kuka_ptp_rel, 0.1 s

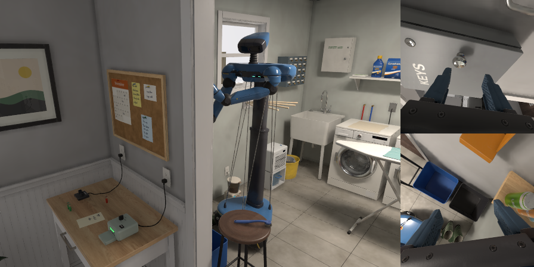R joints 2 32 91 4 -102 137, 672 -218 1145, 37 6 -93, 64 -74 21, 94. L joints -35 71 71 -65 -75 125, 756 -15 1627, 90 44 -5, -3 -5 -100, 58. Torso joints 830. Camera 1899 1364 1770, -65 -70 -30, -73 68 0

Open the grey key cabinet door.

L: PTP_REL {A1 -0.13, A2 0.37, A3 -0.54, A4 -0.44, A5 0.69, A6 -0.36}
